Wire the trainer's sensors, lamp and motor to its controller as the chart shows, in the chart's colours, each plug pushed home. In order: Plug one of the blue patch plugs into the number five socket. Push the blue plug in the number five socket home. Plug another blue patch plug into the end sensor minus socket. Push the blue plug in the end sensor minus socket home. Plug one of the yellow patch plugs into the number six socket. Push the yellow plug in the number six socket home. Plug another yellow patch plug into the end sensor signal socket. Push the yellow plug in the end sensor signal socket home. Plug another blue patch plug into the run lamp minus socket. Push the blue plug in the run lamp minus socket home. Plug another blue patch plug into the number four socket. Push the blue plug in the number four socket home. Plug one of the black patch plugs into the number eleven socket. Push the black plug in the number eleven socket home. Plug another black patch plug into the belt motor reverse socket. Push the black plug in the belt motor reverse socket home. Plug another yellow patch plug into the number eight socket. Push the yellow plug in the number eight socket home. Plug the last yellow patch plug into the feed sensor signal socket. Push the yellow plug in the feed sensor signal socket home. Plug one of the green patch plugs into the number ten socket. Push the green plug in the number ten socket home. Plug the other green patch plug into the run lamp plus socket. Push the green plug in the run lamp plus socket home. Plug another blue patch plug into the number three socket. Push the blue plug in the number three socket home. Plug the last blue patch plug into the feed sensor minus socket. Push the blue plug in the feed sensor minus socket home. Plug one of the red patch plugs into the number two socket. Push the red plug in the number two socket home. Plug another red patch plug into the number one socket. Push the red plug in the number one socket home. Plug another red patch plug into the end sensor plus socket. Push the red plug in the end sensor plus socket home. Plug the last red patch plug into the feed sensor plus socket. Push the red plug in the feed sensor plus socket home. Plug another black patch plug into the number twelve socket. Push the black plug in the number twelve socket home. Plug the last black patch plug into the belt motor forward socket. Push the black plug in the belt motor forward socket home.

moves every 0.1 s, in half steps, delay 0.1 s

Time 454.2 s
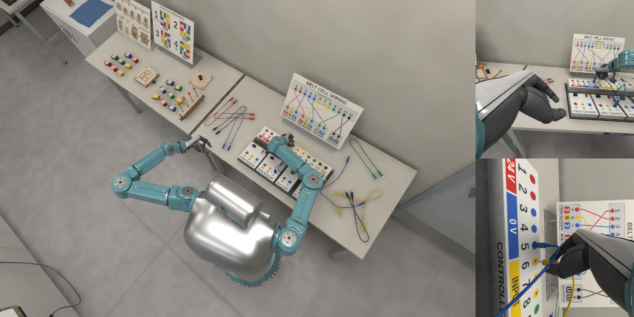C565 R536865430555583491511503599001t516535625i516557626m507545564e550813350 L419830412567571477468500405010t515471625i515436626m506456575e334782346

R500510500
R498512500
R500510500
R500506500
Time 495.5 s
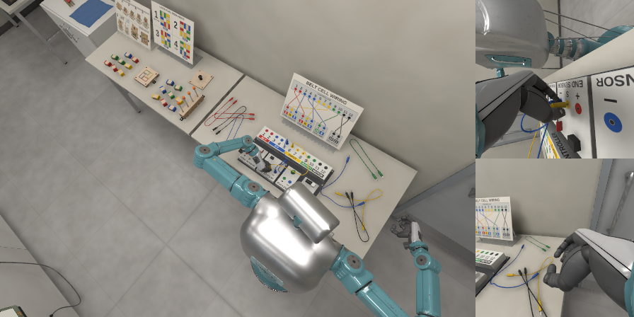C565 R638831307449570549569500572009t517530606i518564608m506544574e618785200 L501874397561579506482506598008t514469625i516437626m506455563e422798385

L500498500m500502508
L500492498i499500500m500502506
L496480498m500500502
L492468499m500500502
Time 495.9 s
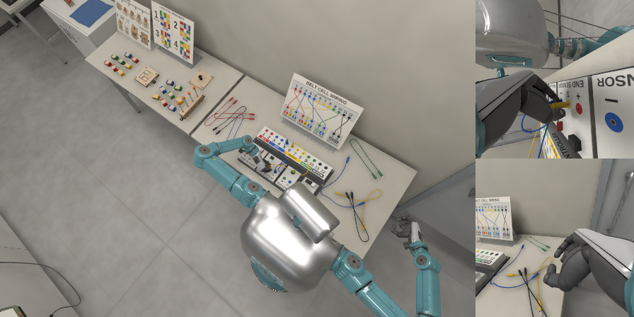C565 R638831307449570549569500572009t517530606i518564608m506544574e618785200 L501873397561579506482506598009t514470624i516436626m506457571e422797385

L490450499500502498500t501500500
L492428499m500500502
L498424498502502498500m500500502
L504440498502502498500
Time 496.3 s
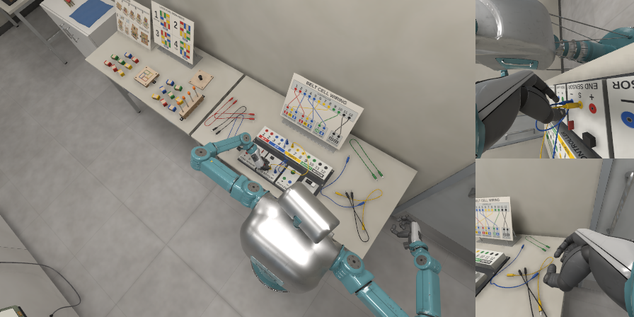C565 R638831307449570549569500572009t517530606i518564608m506544574e618785200 L499860397562578506483506598009t515470624i515436626m507456573e418793379

L506464499
L504484500
L500498500500500498500
hold
